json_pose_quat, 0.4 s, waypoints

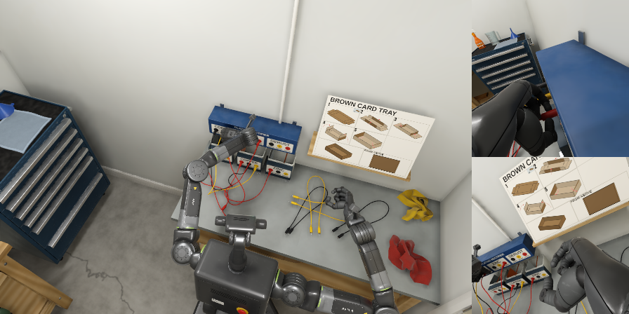R 425 -263 370, 31 85 -42, 94 -35 -1, 9, tips 17 29 106, 18 64 108, 6 43 74, -10 40 66, -22 39 59. L 693 262 226, 40 14 -90, 2 -99 -14, 3, tips 14 -34 105, 19 -60 108, 7 -45 63, -10 -43 56, -22 -42 51. Base. Camera -366 -152 1602, 56 20 -81, 33 -94 -1
{"right": {"position": [0.425, -0.263, 0.370], "rotation": [0.311, -0.692, -0.480, -0.440], "gripper": 0.009, "thumb": [0.017, 0.029, 0.106], "index": [0.018, 0.064, 0.108], "middle": [0.006, 0.043, 0.074], "ring": [-0.010, 0.040, 0.066], "little": [-0.022, 0.039, 0.059]}, "left": {"position": [0.693, 0.262, 0.226], "rotation": [0.070, -0.976, 0.004, -0.207], "gripper": 0.003, "thumb": [0.014, -0.034, 0.105], "index": [0.019, -0.060, 0.108], "middle": [0.007, -0.045, 0.063], "ring": [-0.010, -0.043, 0.056], "little": [-0.022, -0.042, 0.051]}, "base": [0.000, 0.000, 0.000]}

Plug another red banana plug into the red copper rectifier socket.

{"right": {"rotation": [0.310, -0.692, -0.480, -0.441], "index": [0.018, 0.065, 0.108], "middle": [0.006, 0.044, 0.074]}, "left": {"position": [0.693, 0.262, 0.225], "rotation": [0.070, -0.976, 0.004, -0.206], "gripper": 0.011, "thumb": [0.017, -0.030, 0.106], "index": [0.017, -0.066, 0.107], "middle": [0.007, -0.042, 0.071], "ring": [-0.010, -0.041, 0.063], "little": [-0.021, -0.040, 0.056]}}
